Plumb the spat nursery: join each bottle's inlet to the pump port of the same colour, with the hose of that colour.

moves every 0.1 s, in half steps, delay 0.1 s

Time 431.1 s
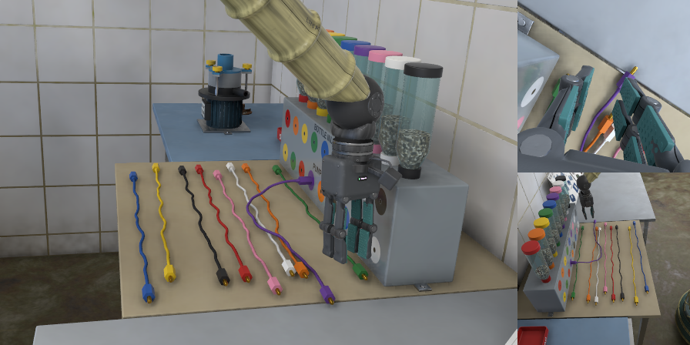C518 R544605476504599490413498450035e455473434

hold
hold
hold
hold
hold
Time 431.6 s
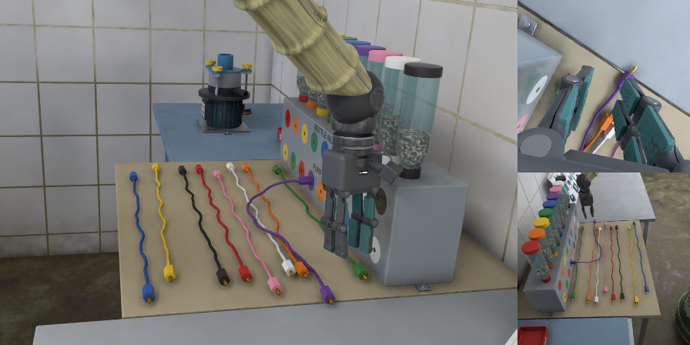C518 R544604476504599490413498450035e455468433

R497472520
R502464525
hold
hold
R506466535
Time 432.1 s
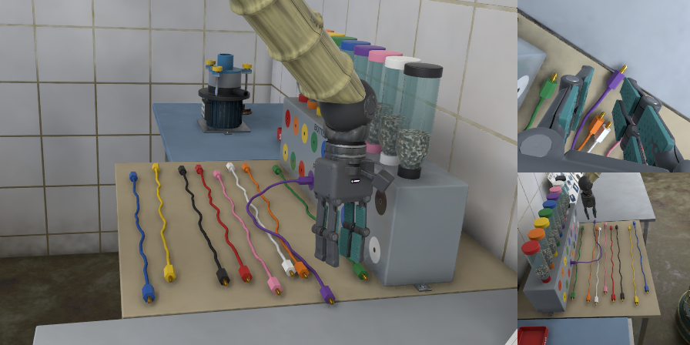C518 R541607474502599487414496450035e455468434

R501472545
R491474557
R481476566e519528530
R467480576e521528532
R455488578e522526536
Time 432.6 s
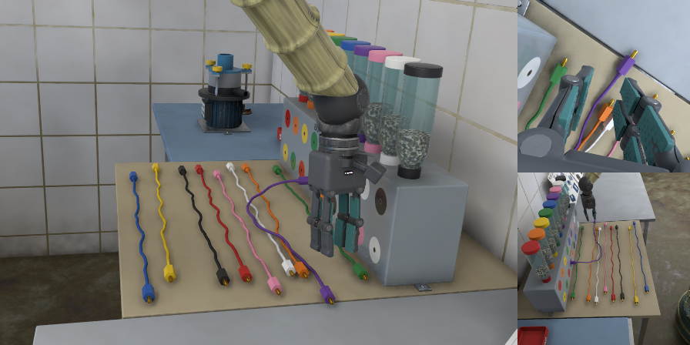C518 R539605483504599489413498450035e456465437

R444498580e525520545
R439502585500500502500e525524545
R440500592e525524547
R438500591500500502520e524524549
R438498593e523522548
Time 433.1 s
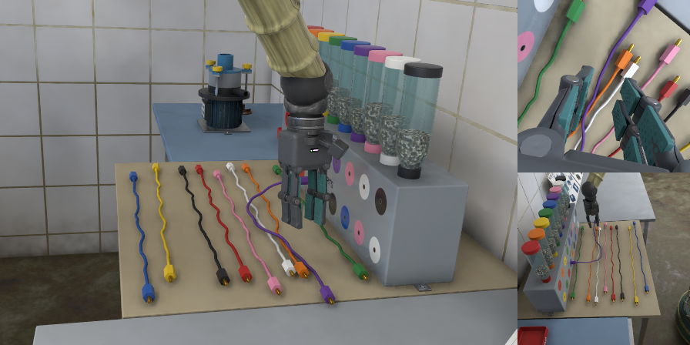C518 R526604504505599490413499450035e460458449

R440496594e520522542
R443488588
R448482583
R454476573e509514520
R459476562e505514505
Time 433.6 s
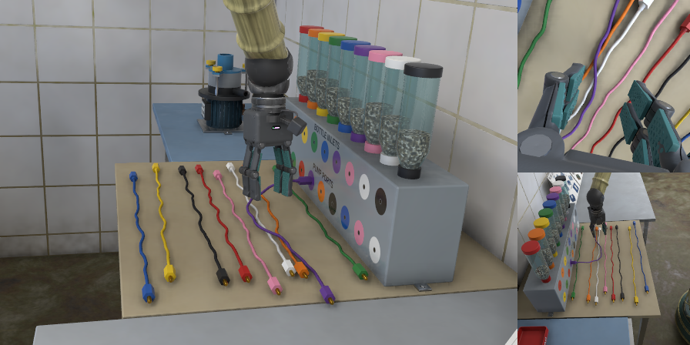C518 R511600528505599489413499450055e464451468

R470478548e504512501
R480482535e502508498
R491492517
R502500502
R510508491
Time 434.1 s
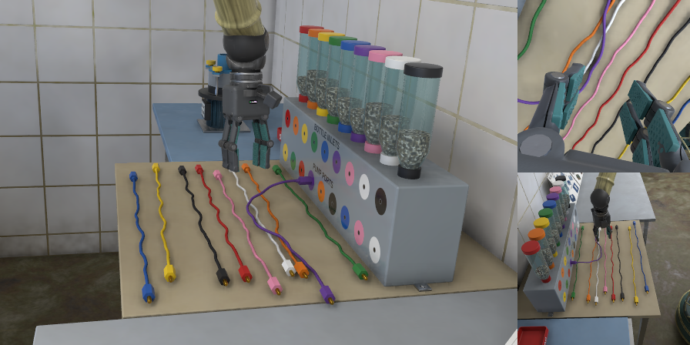C518 R500593543505599489413499450055e464449473

R507506493
hold
hold
hold
hold
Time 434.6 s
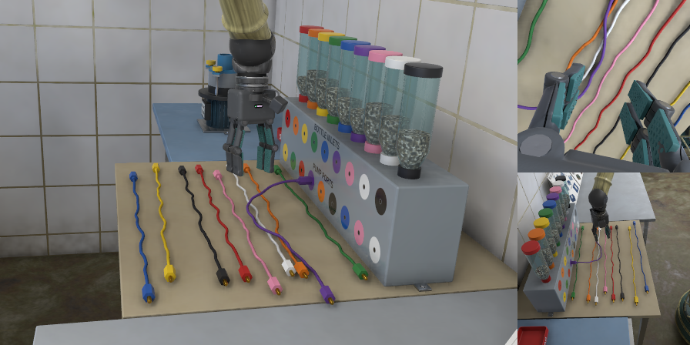C518 R503594541504599490413498450055e464449473

hold
hold
hold
hold
hold
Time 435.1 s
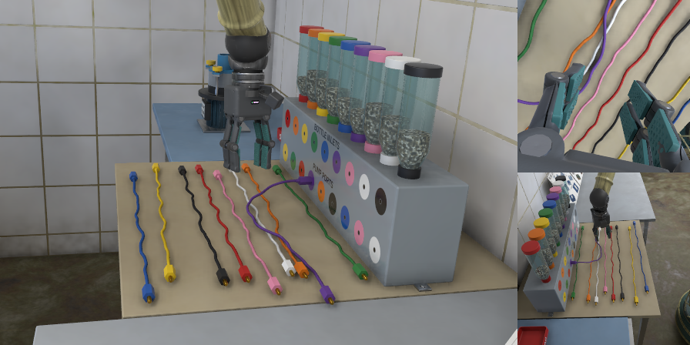C518 R501593542505599490413499450055e464448474

hold
hold
hold
hold
B504500493
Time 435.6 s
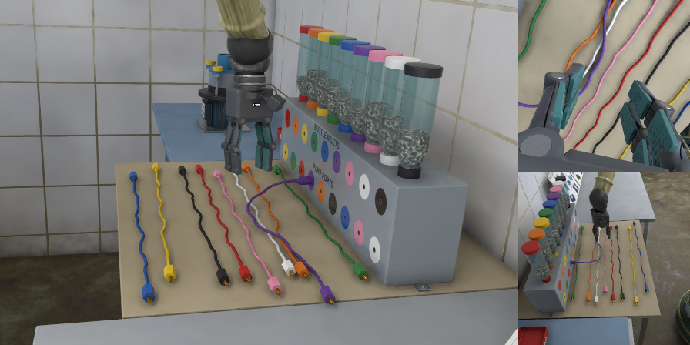C518 R502594541504599490413498450055e464450472

B509500480
R496498501 B515499465
B521499453
R503502494 B527499443
B530498435
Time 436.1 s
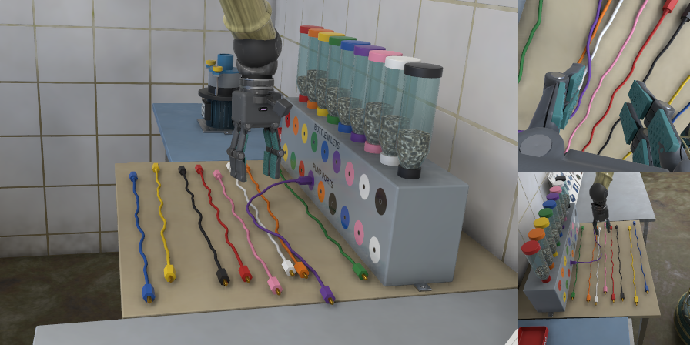C518 R506593525504599489409499459055e463449460

R503504494 B532498428
B532498428
B532498430
B530498434
B527498441
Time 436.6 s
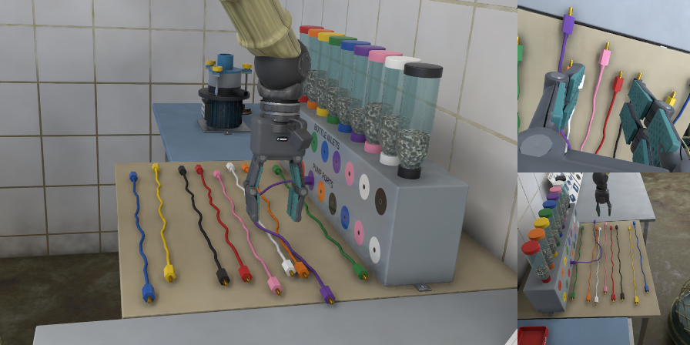C518 R514594478500599489401498484055e454449427

R499500504 B522499451
B516499464
R500498502 B509499478
hold
R499496508
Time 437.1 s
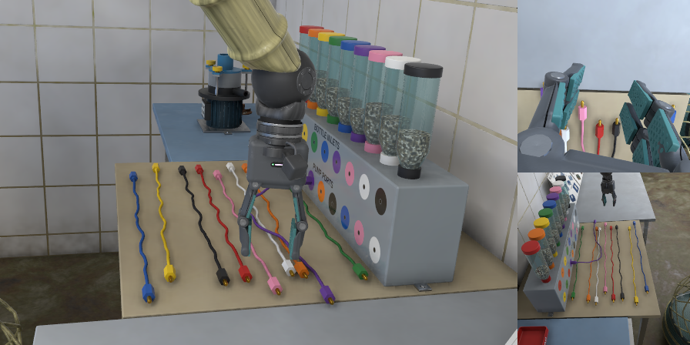C518 R512594450498599489400498500055e445450409

hold
hold
hold
hold
hold
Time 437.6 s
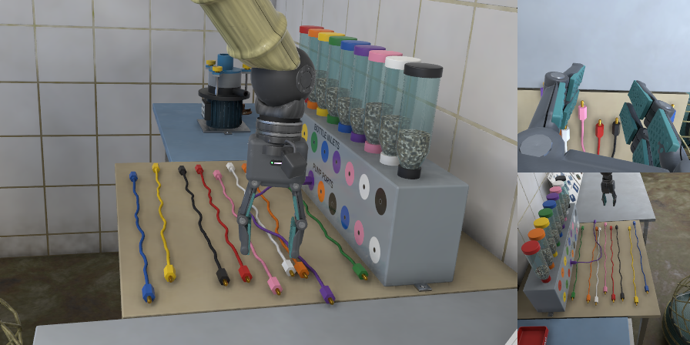C518 R512594451499599489400499500055e445449410

hold
hold
hold
R510504516500498500500 B500500500
R523512530502494500514
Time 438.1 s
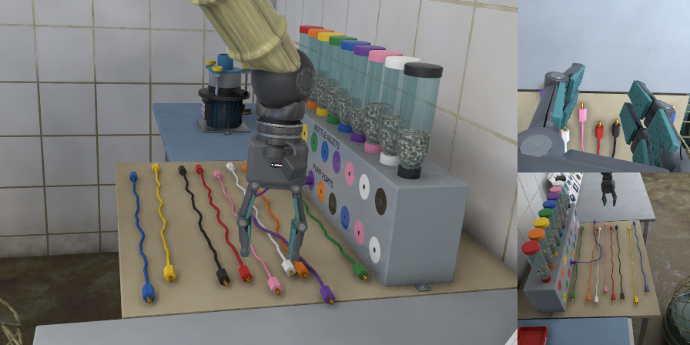C518 R512594450498599489400498501055e445449409

R541522549502490500500e540520541
R554530564502486498500e550528553
R561534573504484499500e555534562
R563534575506482499500e552536563
R557538570505482497500e547542558
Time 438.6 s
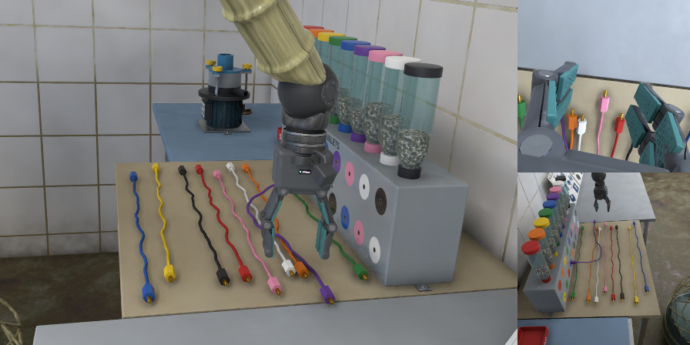C518 R524601464499600491400498490069e456456422

R553542561505484497500e542546553
R534546540e530542539
R515542519e518532523
R503524505
hold
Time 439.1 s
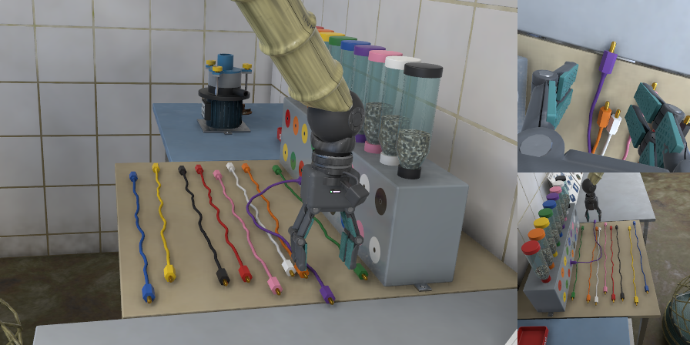C518 R535612477500600494402499480069e466467435

hold
hold
R500510500500500500460
R500520498500502500460
R500526498500502500460
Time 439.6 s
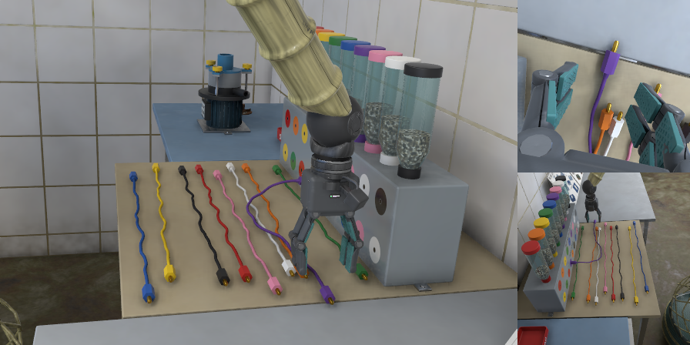C518 R535613477501600494402500480069e467468435

R500526500500502500472
R500524500
R498522500
R500514500
hold
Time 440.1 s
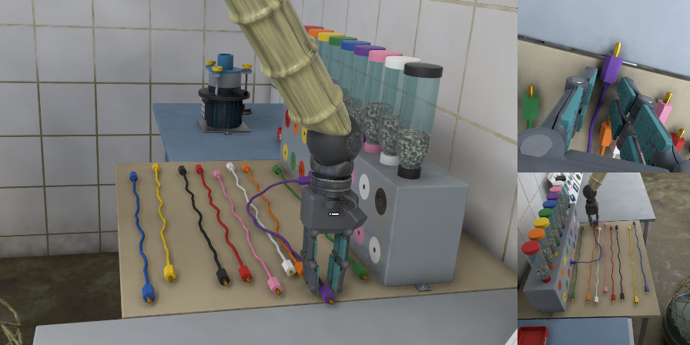C518 R536621477501600494402500481028e469472438

hold
R498500502500500500487
hold
hold
hold
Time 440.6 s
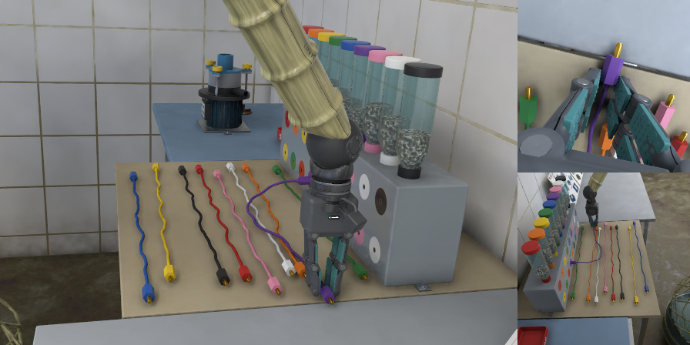C518 R536622477501600494402500481018e469473438

R498496502
R498478502500500500497e492490487
R496458501500498500500
R475440502500492500500
R450430508500484500491e471436467
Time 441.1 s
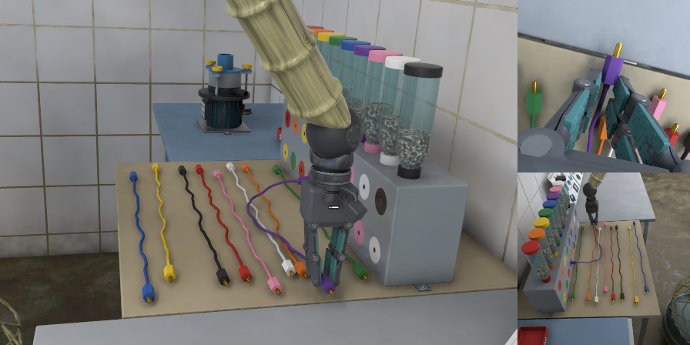C518 R535616477501600494402500480017e468470436

R430430517500476500491e466436462
R419438525500472500491e465442464
R420448533500468500500e471446477
R426454545500464502500e479454491
R436466554500464502500e491468505
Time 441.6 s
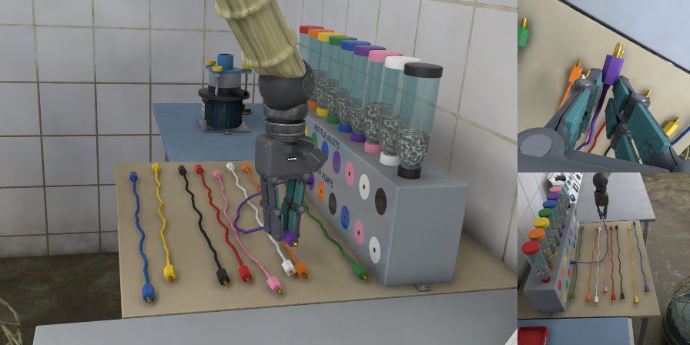C518 R516600483504600495410501456016e459454428

R444478560500464502500e500476514
R454486559500462502500e507482521
R460490560500462500500e510486526
R464490561500464500500e512490528
R466492561500464500500e513490533
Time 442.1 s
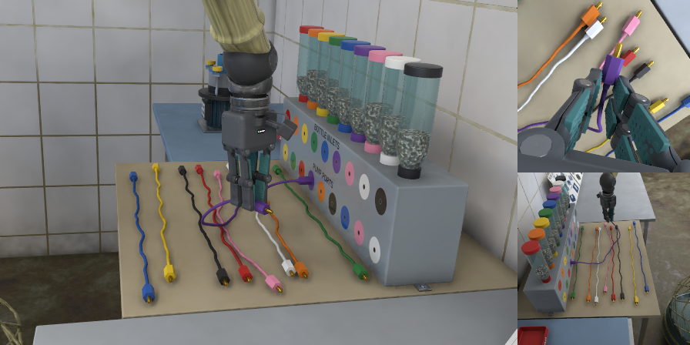C518 R502595499505600496430500428016e459447432

R470492560500464502500e515492535
R474492559500464502500e515492535
R480492560502462500500e514494537
R484492558502462500500e514496537
R492492560500464500500e514498537
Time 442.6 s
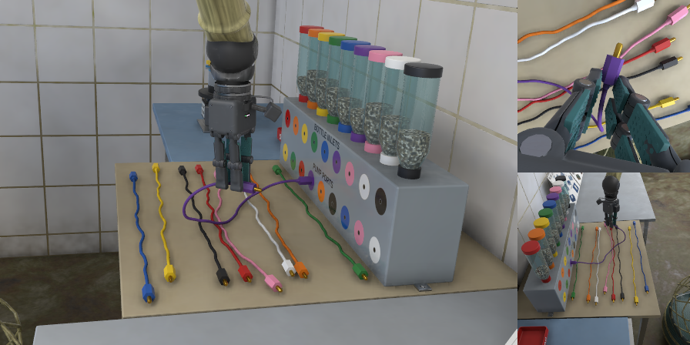C518 R496593515505600498460500408016e463444442

R499492559500464500500e516500541
R511492557502464500500e514504537
R525490557502464500500e515506533
R538492553500464500500e515514531
R551492547500464498500e516518529
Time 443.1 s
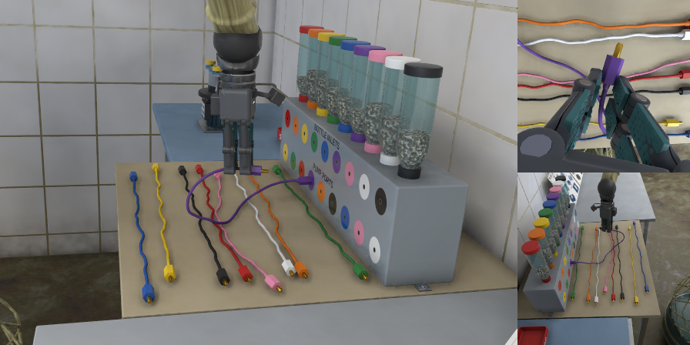C518 R499590530505600499493500400016e467445452

R564490541500464498500e513522518
R577488537500466500500e515526519
R588492531500476500500e515530521
R591494525502486498500e517534523
R572506516502492498500
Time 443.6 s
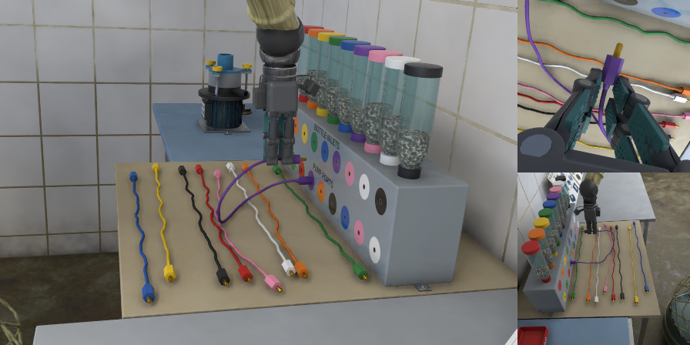C518 R516588539505600500520499402016e472451459

R547514508500496498500
R522514502
hold
hold
hold
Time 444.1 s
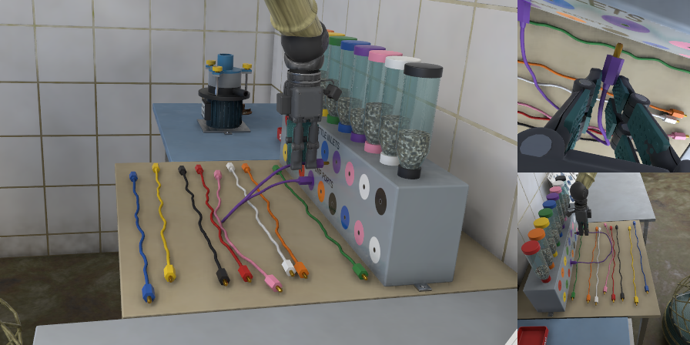C518 R528590542505600501524500403016e474457463

hold
hold
R504498503
R508498503
R509498506
R509498506500498500500
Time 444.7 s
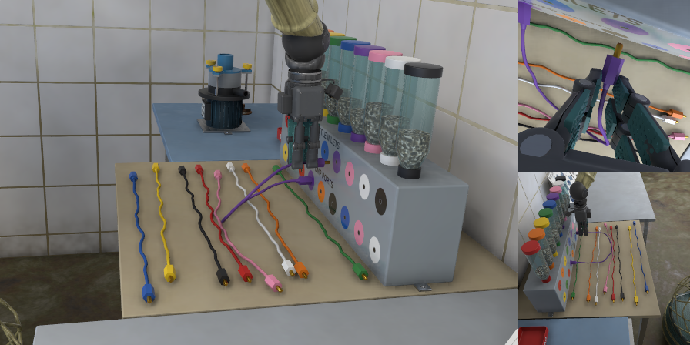C518 R529590542506600501524500403016e474457463

R509498506
R510498504
R510500502
R510500502
R510500504
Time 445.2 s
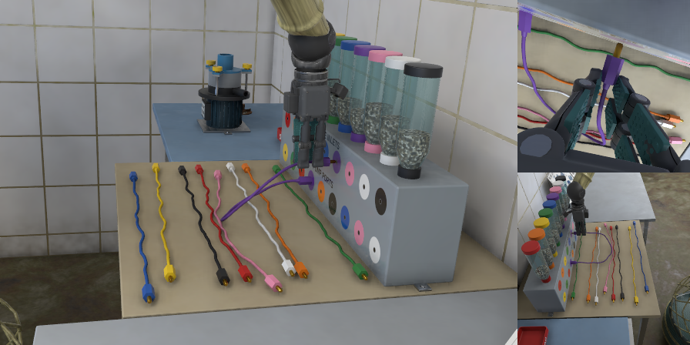C518 R532590543505600501525500403016e475458465

R512498504e502508500
R513498504e502510500
R517498505e502506502
R519498507e503506507
R519498507
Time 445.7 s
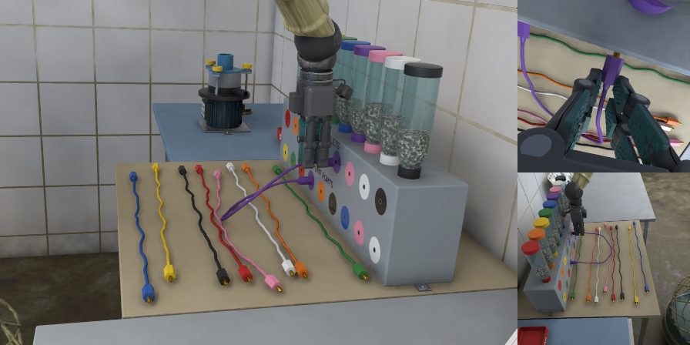C518 R534590543505600501525500403016e475460465

R525498508
R527498508
R525498508
hold
hold
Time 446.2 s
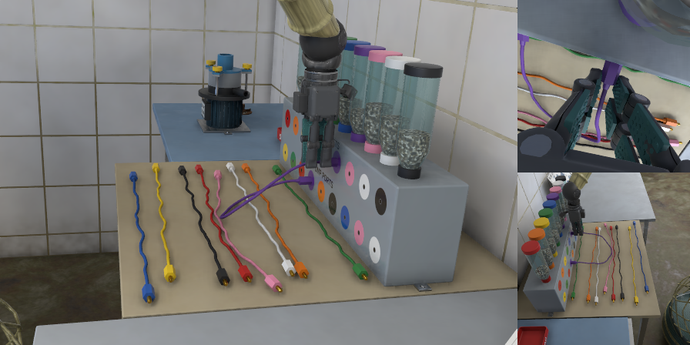C518 R536590544503600500524499403016e476461467

R512498504
R506500503
R502500502
R502498502500500498513
hold
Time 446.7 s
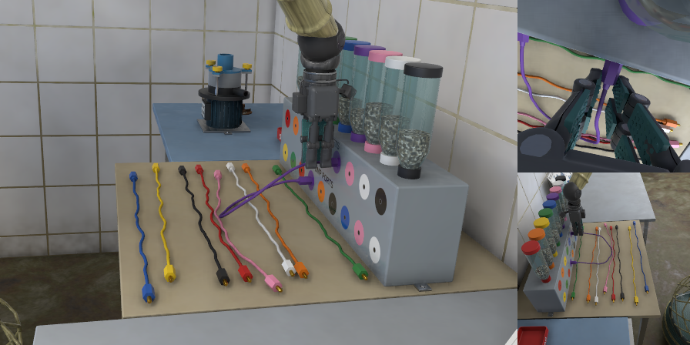C518 R536590544505600501524499403016e476460466

hold
hold
R496496499
R490482498
R480468499
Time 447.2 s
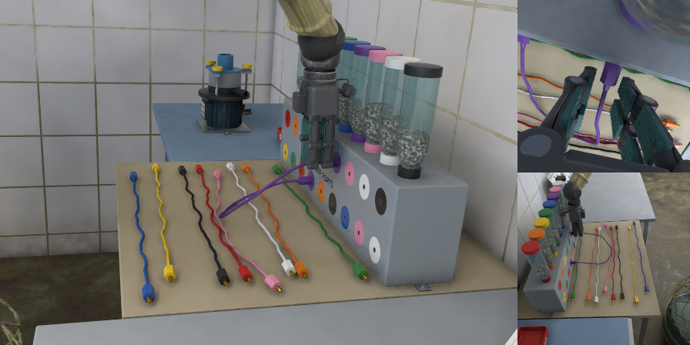C518 R536590544505600501524499403030e476460466

R463460504500492498500e487468480
R447464514500484498500e488470484
R454480533498476498500e495480505
R465498551496468497500e505496529
R474510561496464497500
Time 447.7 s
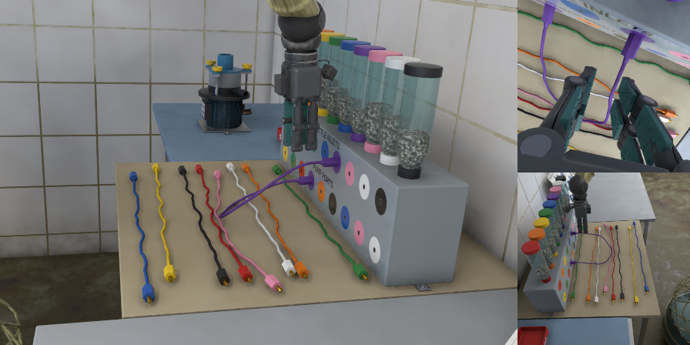C518 R526582547507600501535499406030e473452464

R476512561498464498500
R474518559498464498500
R475522557498464498540e511518542
R478524557498462498500e510520538
R482524558499462496500e509520542
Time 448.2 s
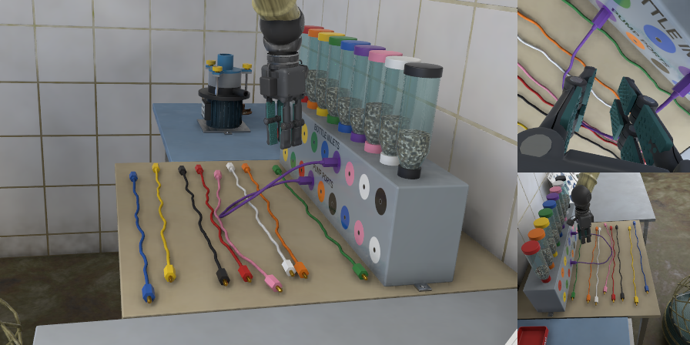C518 R519586563509600501564495423030e476454476

R482524558499464496500
R484522558499464496500
R486522559498464498500
R488524561500464498500e507528544
R492522562501464496500e507532542
